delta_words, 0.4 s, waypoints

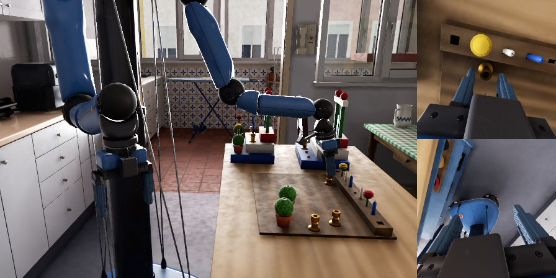R -182 330 654, 0 100 0, -83 0 -56, 94. L 433 431 1113, 20 98 -1, -5 0 -100, 40. Base. Camera 495, 0 27 96, 100 0 0

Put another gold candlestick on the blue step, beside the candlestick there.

R right 0 L right 5 down 22 tipaway 0 B500500500
